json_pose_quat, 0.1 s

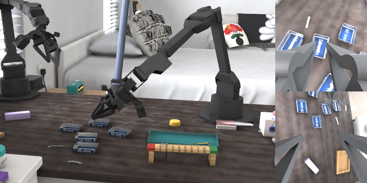R 313 -146 945, 34 46 -82, 92 0 39, 66. L 427 63 800, 29 -67 -69, -91 -42 2, 19. Camera 1508 486 1203, -93 -24 -26, -26 97 2
{"right": {"position": [0.313, -0.146, 0.945], "rotation": [0.030, -0.639, -0.707, -0.301], "gripper": 0.066}, "left": {"position": [0.427, 0.063, 0.800], "rotation": [0.223, 0.775, -0.492, 0.326], "gripper": 0.019}}

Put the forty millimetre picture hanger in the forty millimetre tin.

{"right": {"rotation": [0.029, -0.639, -0.707, -0.301]}, "left": {"position": [0.436, 0.050, 0.781], "rotation": [0.213, 0.767, -0.528, 0.295]}}
